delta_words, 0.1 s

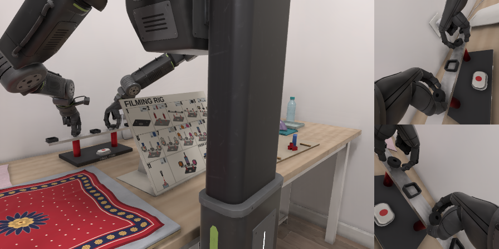R -321 246 1061, 2 100 0, -90 2 44, 30, tips 12 19 104, 21 61 105, 6 62 105, -8 36 47, -19 35 43. L -431 244 936, 1 100 -2, 23 -2 -97, 32, tips 12 -17 105, 20 -61 105, 5 -62 105, -8 -35 50, -18 -34 45. Base. Camera 356, 0 22 98, 100 -1 0

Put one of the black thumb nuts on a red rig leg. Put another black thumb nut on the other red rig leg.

R right 1 up 1 tipnear 1 ccw 22 open 2t500498500i499501500m500500500r500498505l500499503 L left 1 away 1 ccw 22 open 1t500500500i500500500m500500500r500502503l500501502 B500500500
